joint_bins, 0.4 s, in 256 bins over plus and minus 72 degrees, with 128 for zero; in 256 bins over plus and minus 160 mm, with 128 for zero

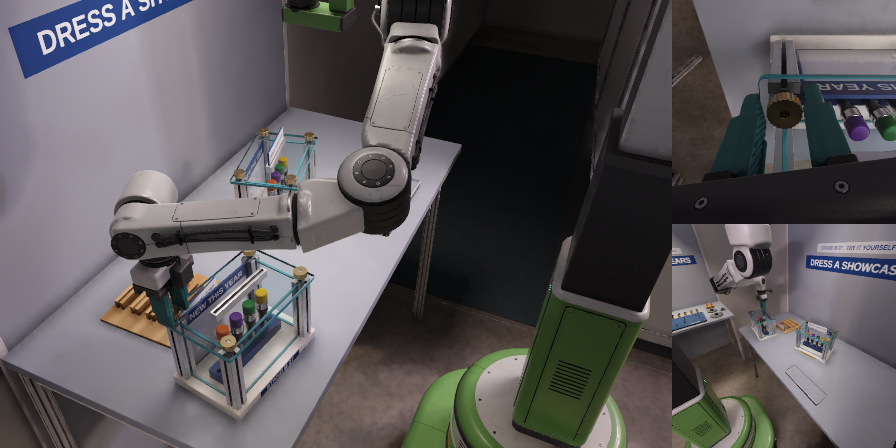R joints -108 69 93 82 -69 -85 -158, 569 449 186, 0 0 -100, 5 -100 0, 32. Torso joints 569. Base. Camera 37 965 906, 32 -72 -61, -91 -42 1

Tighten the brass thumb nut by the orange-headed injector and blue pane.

128 128 128 128 128 128 128 0 128 128 128 128
